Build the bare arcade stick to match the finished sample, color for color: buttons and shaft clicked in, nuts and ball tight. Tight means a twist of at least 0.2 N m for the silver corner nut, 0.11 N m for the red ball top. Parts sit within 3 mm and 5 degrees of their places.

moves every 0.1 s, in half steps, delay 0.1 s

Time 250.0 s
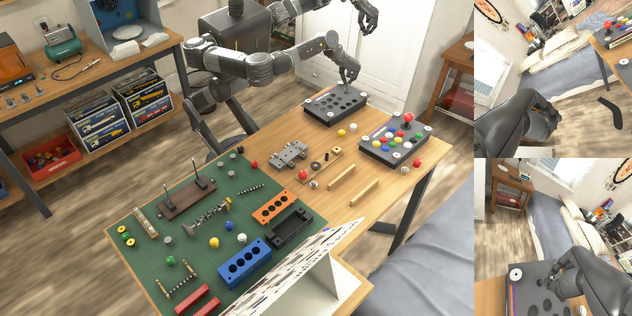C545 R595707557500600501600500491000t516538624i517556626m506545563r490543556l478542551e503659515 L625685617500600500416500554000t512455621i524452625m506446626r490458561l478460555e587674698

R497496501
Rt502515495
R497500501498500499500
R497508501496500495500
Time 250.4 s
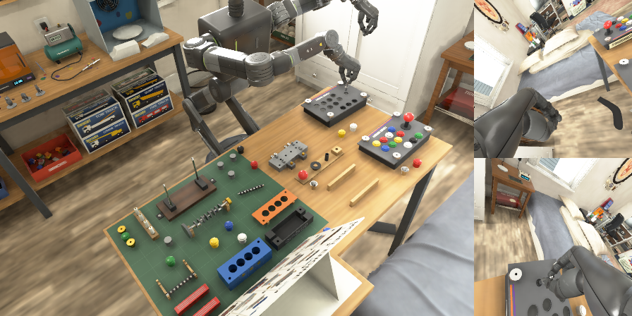C545 R595706557500600501600500491000t517538624i517556626m506545563r490543556l478542551e503659515 L625685617500600500416500554000t512455621i524452625m506446626r490458561l478460555e587674698

R496512502494500491500e498498499
R494512501
R496510499
R497510501
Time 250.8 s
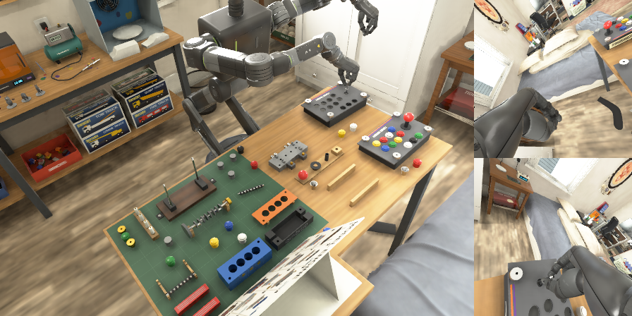C545 R595709557504600498599496491000t517538625i517556626m506545563r490543556l478542551e503659515 L625685617500600500416500554000t512455621i524452625m506446626r490458561l478460555e587674698

R497508501
R497506501
R497504501
hold
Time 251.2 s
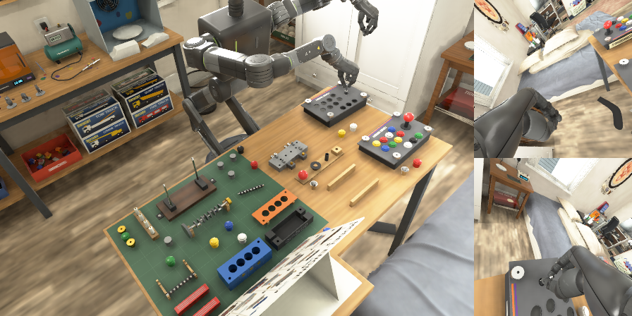C545 R595711557504600498599496491000t517538625i517556626m506545563r490543556l478542551e503660515 L625685617500600500416500554000t512455621i524452625m506446626r490458561l478460555e587674698

Rt501515495
hold
hold
R498502499502500501500
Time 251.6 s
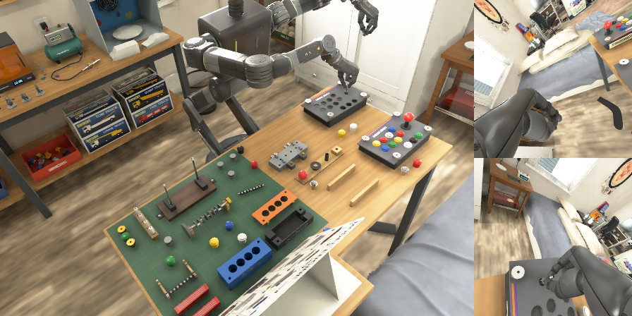C545 R595711557504600498599496491000t516538625i517556626m506545563r490543556l478542551e503660515 L625685617500600500416500554000t512455621i524452625m506446626r490458561l478460555e587674698

R497508498503500502500
R497508498
R498506499
R497502501
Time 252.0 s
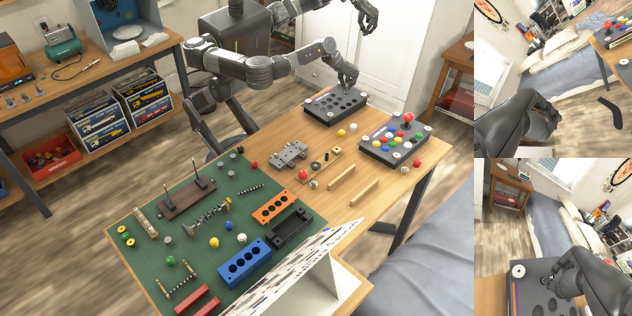C545 R595713557503600499600497491000t516538625i517556626m506545563r490543556l478542551e503661515 L625685617500600500416500554000t512455621i524452625m506446626r490458561l478460555e587674698

hold
hold
hold
Rt501508498i501492498
Rt500500499i500499500
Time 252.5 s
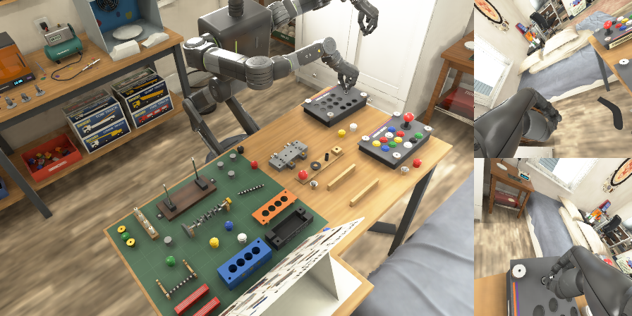C545 R595713557503600499600497491000t516538625i517556626m506545563r490543556l478542551e503662515 L625685617500600500416500554000t512455621i524452625m506446626r490458561l478460555e587674698

Rt500499500i500501500
Rt500498500i500501499
Rt500498500i500502499 Lt500501500
Rt500498500i500503500
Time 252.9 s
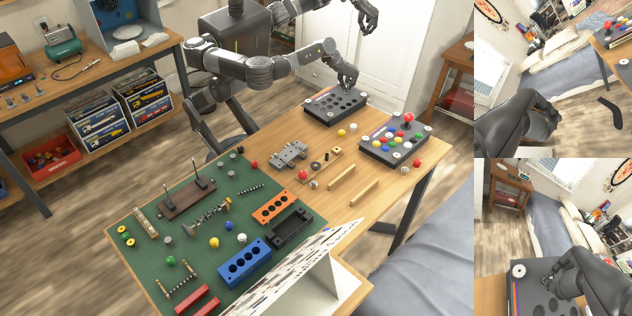C545 R595713557503600499600497491001t516536625i517558626m506545563r490543556l478542551e503662515 L625685617500600500416500554000t512455621i524452625m506446626r490458561l478460555e587674698

Rt500493500i499508500m500499504r500498504l501498502
Rt500488500i499512500r500499503l500499503
Rt499484500i499515500m500499508r500498507l501498506
Rr500499505l500499504
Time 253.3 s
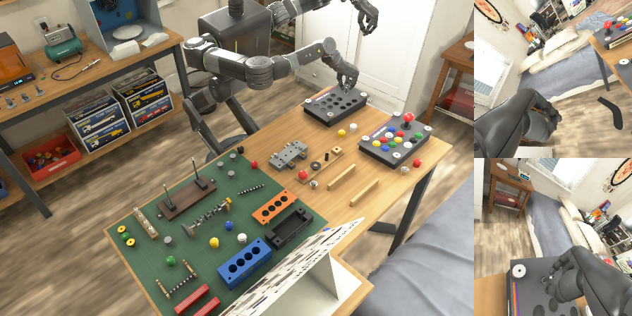C545 R595713557503600499600497491011t516529625i516566626m506544566r490542559l478541553e503662515 L625685617500600500416500554000t512455621i524453625m506446626r490458561l478460555e587674698

Rm500500506r500500504l500500502
Rr500500502l500500502
Rm500500502r500500502
Rm500500501
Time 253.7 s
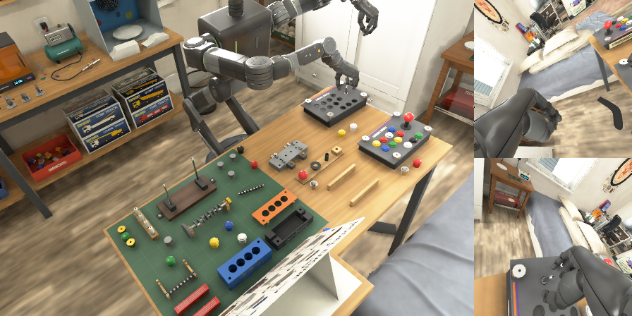C545 R595713557503600499600497491028t515517625i515577626m506543573r490541564l478540558e503662515 L625685617500600500416500554000t512455621i524453625m506446626r490458561l478460555e587674698

R497490501r500500501l501500501
R497478501r500499501
R493468500l500500501
R482468502
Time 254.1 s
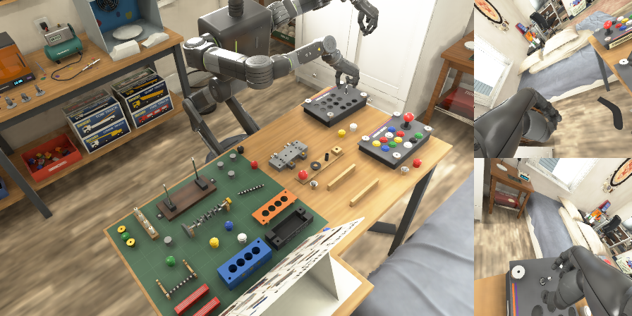C545 R595711557503600499600497491028t515517625i515577626m506543574r490540566l479539559e503661515 L625685617500600500416500554000t512455621i524453625m506446626r490458561l478460555e587674698

R469474503
R461486505 Lm501503499
R464494503
R477500502e491492492 Lm500503498
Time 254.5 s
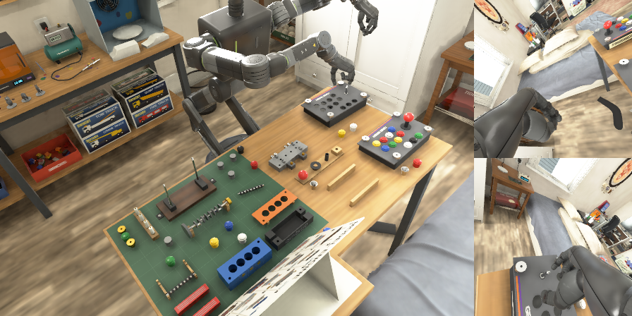C545 R589707557503600499600497490028t515517625i515577626m506543574r490540566l478539559e500658512 L625685617500600500416500554000t512455621i524453625m507446627r490458561l478460555e587674698

R489500502
hold
hold
Lm500502499
hold
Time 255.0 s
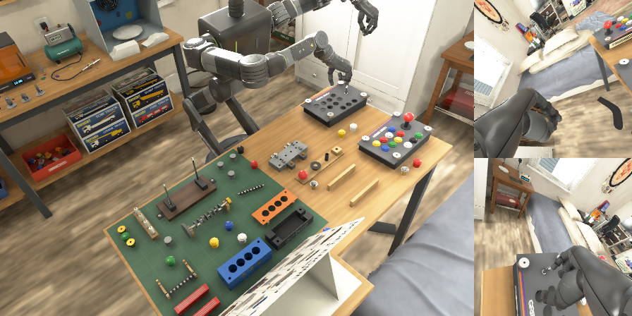C545 R587707558503600499600497491028t515517625i515577626m506543574r490540566l478539559e499657511 L625685617500600500416500554000t512455621i524453625m506446626r490458561l478460555e587674698

hold
R497500501
R497504501
R494514501
R494520501 Lt501501501
R493524500
